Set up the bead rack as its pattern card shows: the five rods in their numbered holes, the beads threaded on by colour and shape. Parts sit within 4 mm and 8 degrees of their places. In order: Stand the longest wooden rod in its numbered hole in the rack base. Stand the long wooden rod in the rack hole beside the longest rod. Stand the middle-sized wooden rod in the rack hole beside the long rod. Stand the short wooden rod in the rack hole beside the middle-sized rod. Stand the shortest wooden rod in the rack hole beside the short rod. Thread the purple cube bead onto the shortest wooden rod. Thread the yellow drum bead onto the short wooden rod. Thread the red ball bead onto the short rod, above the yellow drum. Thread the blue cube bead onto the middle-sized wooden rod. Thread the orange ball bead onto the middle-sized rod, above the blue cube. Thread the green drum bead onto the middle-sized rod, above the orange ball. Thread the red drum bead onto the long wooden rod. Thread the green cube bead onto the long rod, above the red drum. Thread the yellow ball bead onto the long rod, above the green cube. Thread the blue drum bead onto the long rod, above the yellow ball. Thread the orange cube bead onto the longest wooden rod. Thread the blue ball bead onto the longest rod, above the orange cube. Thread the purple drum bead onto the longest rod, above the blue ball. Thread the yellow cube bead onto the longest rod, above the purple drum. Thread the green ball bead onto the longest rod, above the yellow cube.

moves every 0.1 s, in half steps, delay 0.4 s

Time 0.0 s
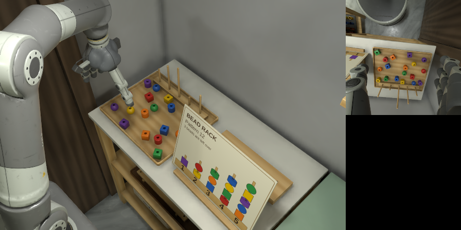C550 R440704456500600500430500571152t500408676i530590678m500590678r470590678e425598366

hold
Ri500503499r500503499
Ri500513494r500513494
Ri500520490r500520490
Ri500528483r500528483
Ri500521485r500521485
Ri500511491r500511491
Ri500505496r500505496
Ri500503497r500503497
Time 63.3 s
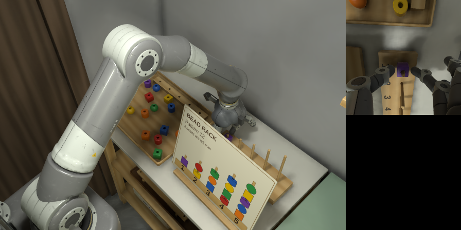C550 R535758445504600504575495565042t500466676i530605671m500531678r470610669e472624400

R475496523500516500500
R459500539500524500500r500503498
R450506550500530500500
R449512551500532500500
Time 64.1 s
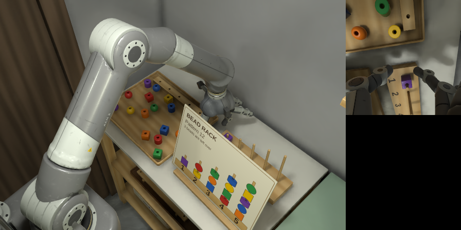C550 R524758457505600503589495544046t500464676i530624657m500533678r470625657e463624407

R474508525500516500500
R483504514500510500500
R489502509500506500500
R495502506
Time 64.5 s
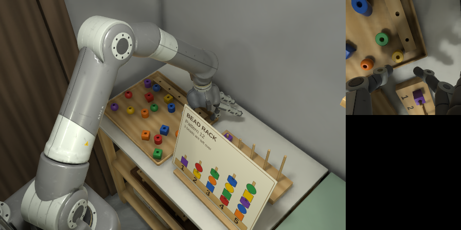C550 R514760466505600501597495525046t500464676i530625657m500533678r470625657e455627415

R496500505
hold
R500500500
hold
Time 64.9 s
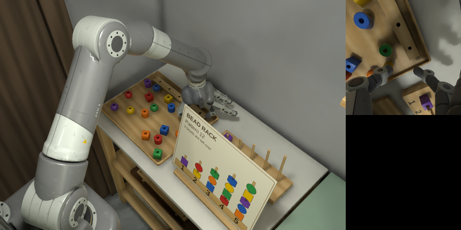C550 R511761469505600501598495519046t500464676i530625657m500533678r470625657e453628416

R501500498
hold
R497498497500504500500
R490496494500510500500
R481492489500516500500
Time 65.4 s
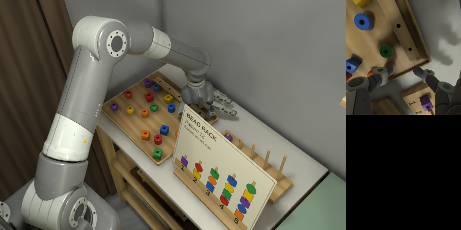C550 R511761469505600501598495519046t500464676i530625657m500533678r470625657e453628416

R476490485500520500500
R474492484500522500500
R475494487500522500500
R481500489500518500500
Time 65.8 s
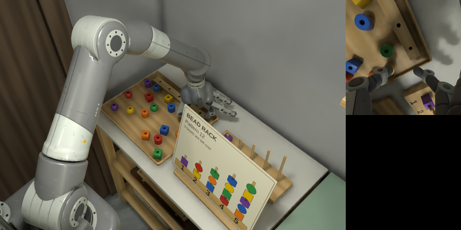C550 R510761468505600501599495514046t500464676i530625657m500533678r470625657e451627416

R485508490500512500500
R492510494500508500500
R497508497
R498506499
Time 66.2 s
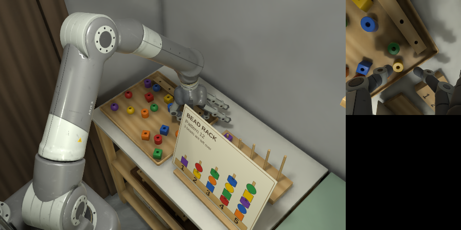C550 R504759465505600500600495498046t500464676i530625657m500533678r470625657e446624415

hold
hold
R500500500
hold
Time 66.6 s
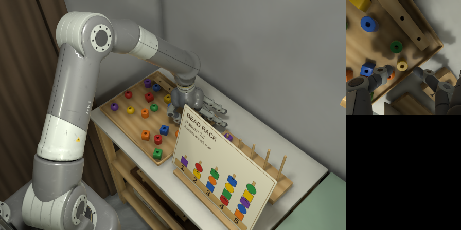C550 R503761464505600500600495493046t500464676i530625657m500533678r470625657e445624416

R500508500t500505500m500495500
R500524500
R500530500t500505500m500495500
R500526500t500505500m500495500
R498516499500500500500t500505500m500495500
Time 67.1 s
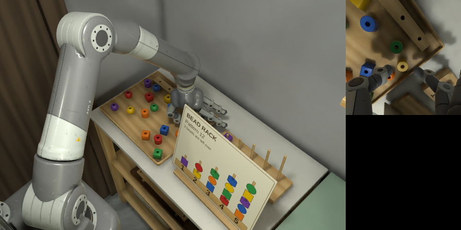C550 R503761464505600500600495493046t500464676i530625657m500533678r470625657e446625416

R498510499t500505500m500495500
R500504500t500505500m500495500
Rt500504500m500495500
Rt500501500m500497499
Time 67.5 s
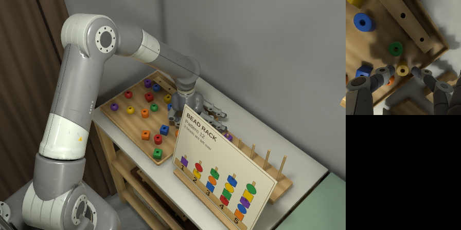C550 R503767464505600500600495493033t500470676i530625657m500527678r470625657e447628418

R501496498t500504498i500497502m500491496r500497502
R500486500t500508497i500493506m500486495r500493506
R500474500t500509497i500493506m500486495r500493506
R501468498t500510497i500492506r500492506
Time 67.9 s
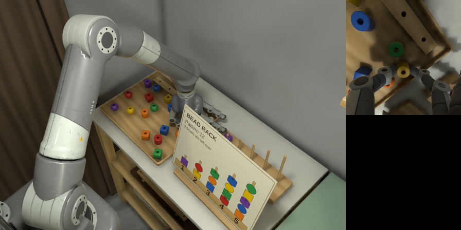C550 R502768464505600500600495493026t500474676i530625657m500523679r470625657e447628418

R505468497500498500500i500492506r500492506
R516466487500492500500i500492506r500492506
R532458475500484500500i500492505r500492505
R552454463500474500500i500492505r500492505
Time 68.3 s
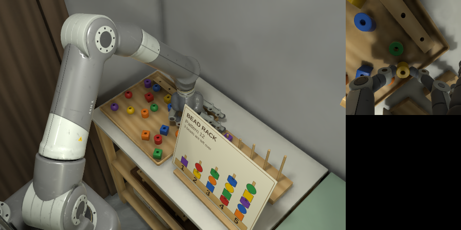C550 R503764463505600500600495493024t500474676i530618662m500521677r470618662e446625416

R571456450499464502500i500493504r500492505
R583460442499460502500i500492504r500492504
R587462437500458500500
R584462437500458500500i500494503r500496502
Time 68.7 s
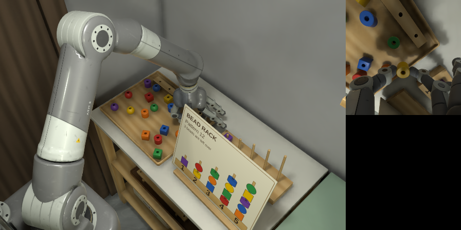C550 R508755460506600501600494502024t500475675i530608670m500521677r470608670e449620410

R586462439500458500500i500494502r500496502
R587468437498458499500
R583474439498460499500
R565484453500468500500
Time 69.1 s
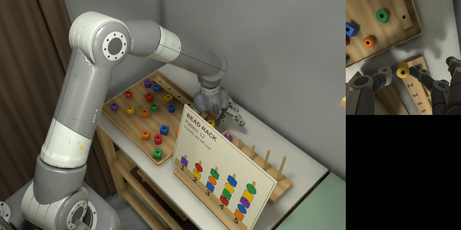C550 R526747447505600502594495533024t500475675i530599674m500521677r470599674e460616399

R539494473500482500500
R515502489500492500500
R505504497
R503504497
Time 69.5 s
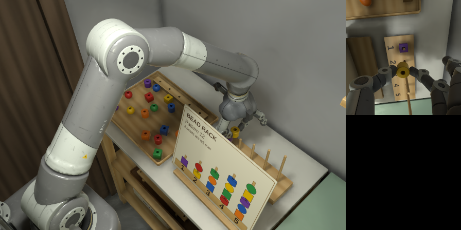C550 R544740433505600503580494560024t500475675i530594676m500521677r470596676e470616391

R501504498
hold
R500502500
R501500498500498500500
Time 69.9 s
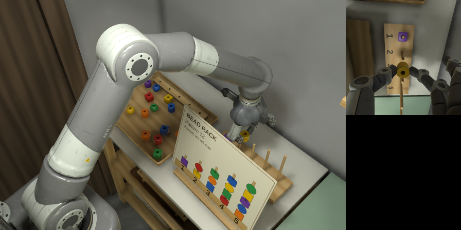C550 R548740431504600504576495565024t500475675i530594676m500521677r470596676e472617390

hold
hold
R499500502
hold
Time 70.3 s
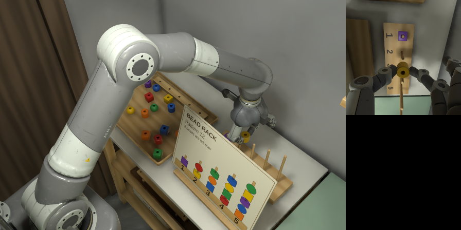C550 R548741431504600504576495565024t500475675i530594676m500521677r470596676e472617390

R499500502
R499500502
R492504509
R484510516
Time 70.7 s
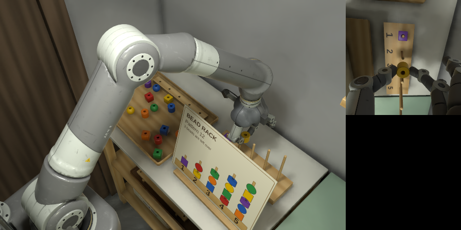C550 R548741431504600504575495566024t500475675i530594676m500521677r470596676e472617390

R486512514
R492512509
R498512506
R499512502
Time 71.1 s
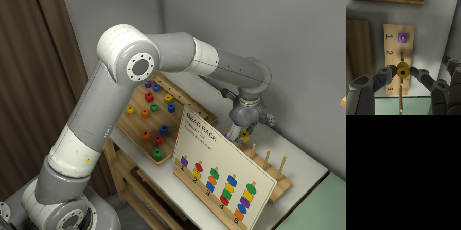C550 R546742433504600504575495566024t500475675i530594676m500521677r470596676e471617391

R500512500
R500514500
R500522500
R500534500
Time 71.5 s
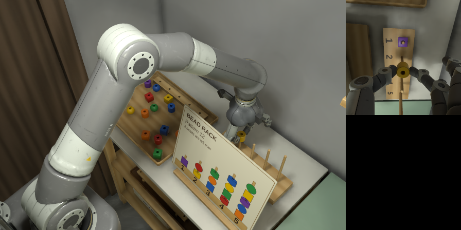C550 R545745434504600504575495566024t500475675i530594676m500521677r470596676e472618392

R500550500
R500560500
R500550500
R498532499
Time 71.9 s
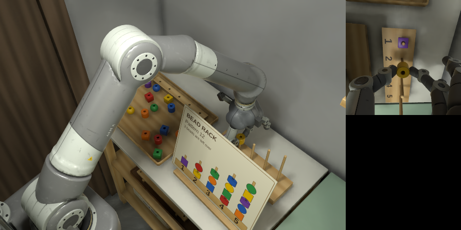C550 R545750434504600504575495566024t500475675i530594676m500521677r470596676e474621393

R498518499
R500508500
hold
hold
